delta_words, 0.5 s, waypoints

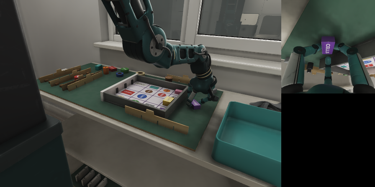R 242 374 704, -10 92 37, -96 -19 21, 39, tips 0 -28 152, 21 12 155, -28 16 152. Base. Camera 407, 0 43 90, 100 -1 0

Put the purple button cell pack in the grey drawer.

R up 41 away 1 close 15t500504499i496498499m500500500 B500500500
